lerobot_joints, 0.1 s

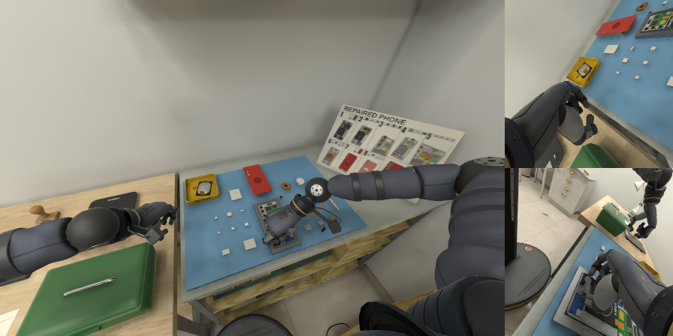R joints 86 64 -116 120 119 -38 -66, 345 -153 908, -7 12 -99, -12 98 13, 8, tips 17 30 107, 18 63 108, 7 43 66, -10 41 59, -21 41 54. L joints 82 63 -98 133 46 -57 57, 440 168 969, 0 0 -100, -90 43 0, 6, tips 18 -32 106, 18 -61 108, 7 -43 74, -10 -40 66, -21 -39 59. Torso joints 741. Base. Camera 131 -20 1458, 71 -18 -68, -24 -97 0
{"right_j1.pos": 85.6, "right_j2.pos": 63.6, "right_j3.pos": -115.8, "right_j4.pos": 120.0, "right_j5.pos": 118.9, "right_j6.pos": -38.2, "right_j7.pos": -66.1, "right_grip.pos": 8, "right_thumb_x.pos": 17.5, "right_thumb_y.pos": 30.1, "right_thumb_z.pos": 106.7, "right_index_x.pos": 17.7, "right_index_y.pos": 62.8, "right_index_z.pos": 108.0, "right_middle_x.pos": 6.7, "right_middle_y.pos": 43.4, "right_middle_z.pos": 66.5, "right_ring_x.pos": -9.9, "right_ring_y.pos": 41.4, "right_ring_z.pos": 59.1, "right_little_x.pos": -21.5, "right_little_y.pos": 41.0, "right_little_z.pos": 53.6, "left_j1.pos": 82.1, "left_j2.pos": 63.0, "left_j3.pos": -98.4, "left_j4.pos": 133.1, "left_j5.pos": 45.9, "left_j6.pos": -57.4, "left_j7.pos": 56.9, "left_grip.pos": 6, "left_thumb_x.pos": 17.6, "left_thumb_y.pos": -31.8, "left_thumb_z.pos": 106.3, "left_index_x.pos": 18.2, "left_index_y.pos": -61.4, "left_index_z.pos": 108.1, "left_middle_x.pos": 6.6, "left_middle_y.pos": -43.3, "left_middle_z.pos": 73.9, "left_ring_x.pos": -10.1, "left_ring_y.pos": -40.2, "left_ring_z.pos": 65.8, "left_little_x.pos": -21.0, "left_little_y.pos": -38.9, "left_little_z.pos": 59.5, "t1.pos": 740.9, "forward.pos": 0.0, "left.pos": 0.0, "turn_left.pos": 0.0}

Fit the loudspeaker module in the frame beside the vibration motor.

{"right_j1.pos": 85.2, "right_j2.pos": 63.3, "right_j3.pos": -115.8, "right_j4.pos": 119.6, "right_j5.pos": 118.8, "right_j6.pos": -37.9, "right_j7.pos": -66.4, "right_grip.pos": 0, "right_thumb_x.pos": 17.5, "right_thumb_y.pos": 33.0, "right_thumb_z.pos": 105.4, "right_index_x.pos": 17.8, "right_index_y.pos": 59.5, "right_index_z.pos": 106.7, "right_middle_x.pos": 6.7, "right_middle_y.pos": 43.4, "right_middle_z.pos": 66.4, "right_ring_x.pos": -10.0, "right_ring_y.pos": 41.5, "right_ring_z.pos": 59.0, "right_little_x.pos": -20.4, "right_little_y.pos": 40.4, "right_little_z.pos": 54.3, "left_j1.pos": 82.1, "left_j2.pos": 63.0, "left_j3.pos": -98.4, "left_j4.pos": 133.1, "left_j5.pos": 45.9, "left_j6.pos": -57.4, "left_j7.pos": 56.9, "left_grip.pos": 6, "left_thumb_x.pos": 17.8, "left_thumb_y.pos": -32.1, "left_thumb_z.pos": 106.3, "left_index_x.pos": 18.2, "left_index_y.pos": -61.3, "left_index_z.pos": 108.0, "left_middle_x.pos": 6.5, "left_middle_y.pos": -43.7, "left_middle_z.pos": 73.5, "left_ring_x.pos": -10.2, "left_ring_y.pos": -40.4, "left_ring_z.pos": 65.4, "left_little_x.pos": -20.7, "left_little_y.pos": -38.8, "left_little_z.pos": 59.6, "t1.pos": 740.9, "forward.pos": 0.0, "left.pos": 0.0, "turn_left.pos": 0.0}
